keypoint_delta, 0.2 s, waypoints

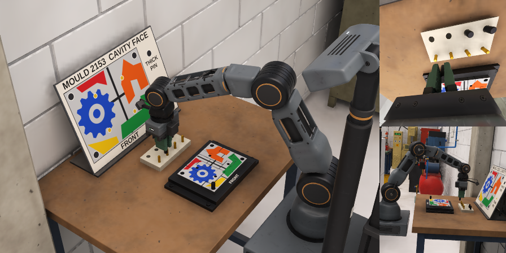R -102 1082 1305, 0 100 0, 59 0 81, 10. Base. Camera 1165, -1 62 79, 100 2 0

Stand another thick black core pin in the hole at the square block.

R550505422506500506494500490 B500500500
